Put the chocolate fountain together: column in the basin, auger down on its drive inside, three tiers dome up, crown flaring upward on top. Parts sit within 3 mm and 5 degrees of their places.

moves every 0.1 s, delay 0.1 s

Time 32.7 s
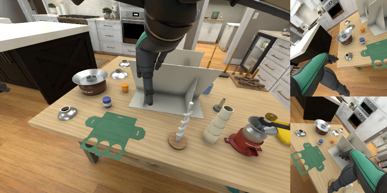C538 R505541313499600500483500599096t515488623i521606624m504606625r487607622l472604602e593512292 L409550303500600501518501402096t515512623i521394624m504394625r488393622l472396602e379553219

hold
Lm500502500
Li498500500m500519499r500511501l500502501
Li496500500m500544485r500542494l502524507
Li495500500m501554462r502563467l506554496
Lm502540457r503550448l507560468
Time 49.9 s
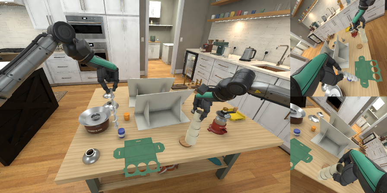C530 R564582354500600500483500599018t514524624i515568625m506545563r490543556l478542550e628543271 L469553355501600502426502433002t515466624i516442626m507455566r490458558l479460553e413551280

L499500501 B502567454
B502568453
B502569452
B502570451
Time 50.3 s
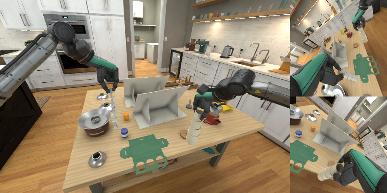C530 R564582354500600500483500599018t514524624i515568625m506545563r490543556l478542550e628543271 L469553355501600502426502433002t515466624i516442626m507455566r490458558l479460553e414551280

B502571451
B502571451
B502571451
B503571451
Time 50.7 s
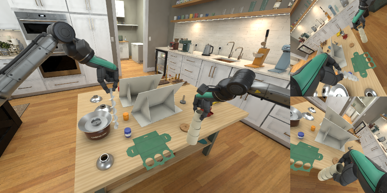C530 R565582354500600500483500599018t514524624i515568625m506545563r490543556l478542550e629543271 L469553355501600502426502433002t515466624i516442626m507455566r490458558l479460553e414551280

Rt503525492 B503571451
Lt502494498i501505498m500501501r500500501 B502570451
B502570451
B502570452
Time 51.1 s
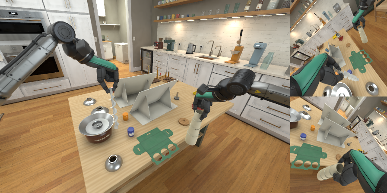C530 R565582354500600500483500599018t515524624i515568625m506545563r490543556l478542550e629543271 L469553355501600502426502433002t516465624i516442625m507456566r490458559l479460553e414551280

B502569452
B502568453
Lt500495499 B502567454
B502566455
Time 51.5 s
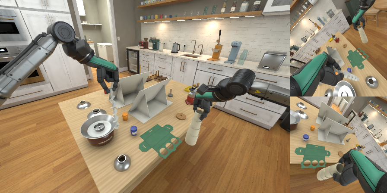C530 R564582354500600500483500599018t515524624i515568625m506545563r490543556l478542550e629543271 L469553355501600502426502433001t517465624i516442625m507456567r490458559l479460554e414551280

B502564455
B502563456
B501561458
B501560459
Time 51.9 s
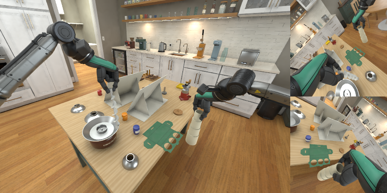C530 R564582354500600500483500599018t515524624i515568625m506545563r490543556l478542550e628543271 L469553355501600502426502433002t516466624i516442625m507456567r490458559l479460554e413551280

B501557460
B502555461
B501553463
B501552465
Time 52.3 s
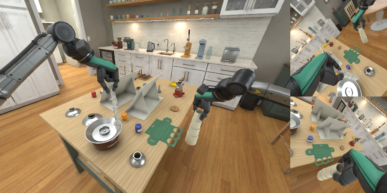C530 R565582355500600500483500599018t515524624i515568625m506545563r490543556l478542550e628543271 L469553355501600502426502433002t516466624i516442625m507456567r490458559l479460554e413551280

R500499500 B501549467
B501546468
Lt499495499 B500543470
B500540472
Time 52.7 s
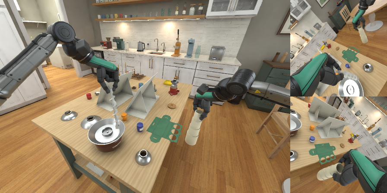C530 R565582354500600500483500599018t515524624i515568625m506545563r490543556l478542550e628543270 L469553355501600502426502433002t516466624i516442625m507456567r490458559l479460554e413551280

B501537474
B501535476
B500532478
B500529480
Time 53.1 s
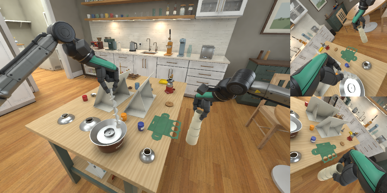C530 R564582354500600500483500599018t515524624i515568625m506545563r490543556l478542550e627543269 L469553355501600502426502433002t515466625i516442625m507456567r490458559l479460554e412551281

B500526482
B500522485
B500519487
B500516489
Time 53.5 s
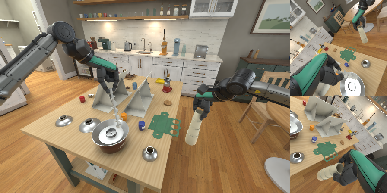C530 R565582354500600500483500599018t515524624i515568625m506545563r490543556l478542550e627543269 L469553355501600502426502433002t515466625i516442625m507456567r490458559l479460554e412551281

B500512491
B500509494
B500506496
hold
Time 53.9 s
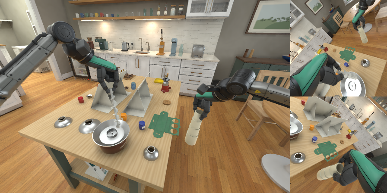C530 R564582354500600500483500599018t515524624i515568625m506545563r490543556l478542550e626543268 L469553355501600502426502433002t515466625i516442625m507456567r490458559l479460554e412551281

B501504498
B503512494
B505521489
B507529484
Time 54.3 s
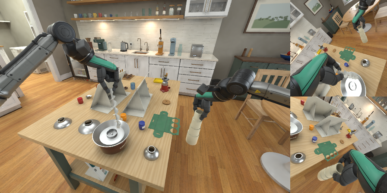C530 R564582354499600500483500599018t515524624i515568625m506545563r490543556l478542550e625543268 L469552355501600502426502433002t515466625i516442625m507456567r490458559l479460554e410551280

B510537480
B512544476
B514550472
B515556468
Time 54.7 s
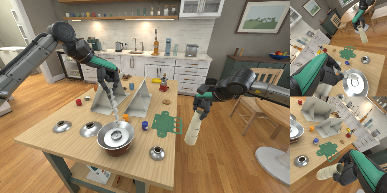C530 R564582354500600500483500599018t515524624i515568625m506545563r490543556l478542550e628543269 L469553355501600502426502433002t515466625i516442625m507456567r490458559l479460554e413551280

B517562466
B518566464
Lt500494498i500505499 B519568463
B519569462
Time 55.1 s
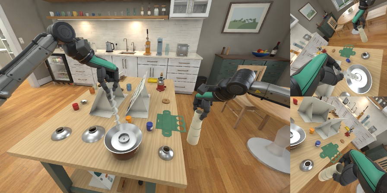C530 R564582354500600500483500599018t515524624i515568625m506545563r490543556l478542550e629543270 L469553355501600502426502433002t515466625i516442625m507456567r490458559l479460554e414551280

B519570461
B519570461
B519568462
B518565464
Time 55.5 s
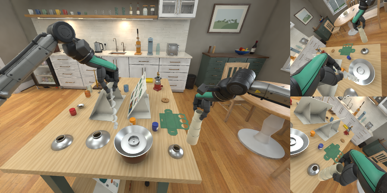C530 R564582354500600500483500599018t515524624i515568625m506545563r490543556l478542550e629543270 L469553355501600502426502433001t515465624i516441626m507456567r490458559l479460554e414551280

B517561466
B515556469
B514551472
B512544476
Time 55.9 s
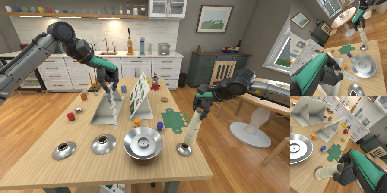C530 R565582354500600500483500599018t515524624i515568625m506545563r490543556l478542550e629543269 L469553355501600502426502433001t515465624i516441626m507456567r490458559l479460554e414551280

B509537480
B507528485
B505520489
B503511494
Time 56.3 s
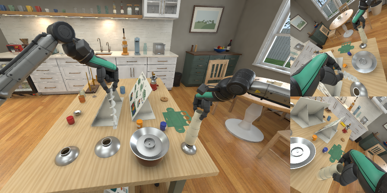C530 R565582354500600500483500599018t515524624i515568625m506545563r490543556l478542550e628543269 L469553355501600502426503433001t515465624i516441626m507456567r490458559l479460554e413551281

hold
hold
hold
hold
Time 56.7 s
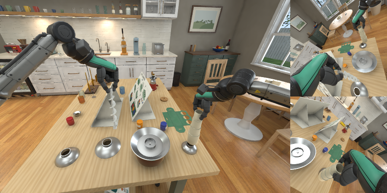C530 R564582354500600500483500599018t515524624i515568625m506545563r490543556l478542550e625543268 L469553355501600502426502433001t515465624i516441626m507456567r490458559l479460554e411551281

hold
R492495500
R486492501
R479489501500499500500
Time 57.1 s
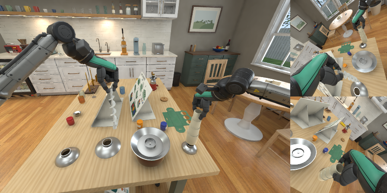C530 R563581355500600500483500599018t515524624i515568625m506545563r490543556l478542550e626543269 L469553355501600502426502433001t515465624i516441626m507456567r490458559l479460554e411551281

R474488502
R468486502500498500500
R463485502500498500500
R457485503500497499500
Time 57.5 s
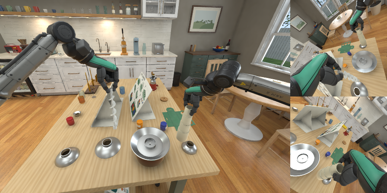C530 R551576355500600499481501598018t515524624i515568625m506545563r490543556l478542550e621543277 L469553355501600502426502433001t515465624i516441626m507456567r490458559l479460554e411551281

R453487503501497499500
R453493502501497500500
R456499502500497500500t501525492e475497526
R461506502500497500500e475498523
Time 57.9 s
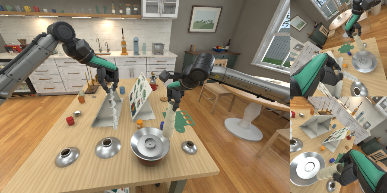C530 R532572357500600500477500597018t515524624i515568625m506545563r490543556l478542550e611542290 L469553355501600502426502433001t515465624i516441626m507456567r490458559l479460554e411551281

R466510501e479501518
R472514500501499500500
R476513500
R481512500500499500500
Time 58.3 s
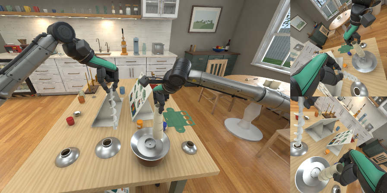C530 R518577357501600500475500597018t514524624i515568625m506545563r490543556l478542550e602543298 L469553355501600502426502433001t515465624i516441626m507456567r490458559l479460554e411551281

R486510500
R490508500
R492505500
R496502500
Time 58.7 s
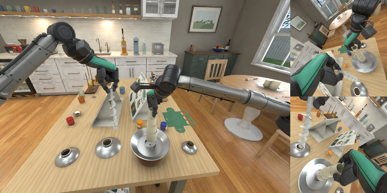C530 R512582358501600499474501597018t514524624i515568625m506545563r490543556l478542550e597544301 L469553355501600502426502433001t515465624i516441626m507456567r490458559l479460554e411551281

hold
hold
hold
hold
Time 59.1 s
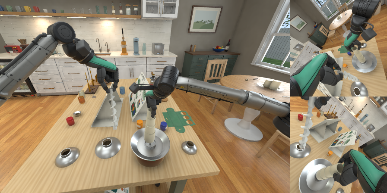C530 R512582358501600500474500597018t514524624i515568625m506545563r490543556l478542550e596545302 L469553355501600502426502433001t515465624i516441626m507456567r490458559l479460554e411551281

hold
R501506500
R501512500
R501512500 Lt500496499i501507498
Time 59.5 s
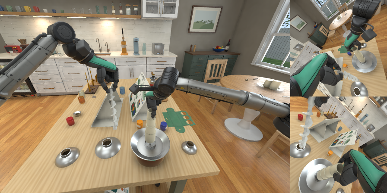C530 R512584358501600500474501597018t514524624i515568625m506545563r490543556l478542550e596545302 L469553355501600502426502433001t515465624i516441626m507456567r490458559l479460554e411551281

R500508500501500500500
R500504500t503525492
hold
hold
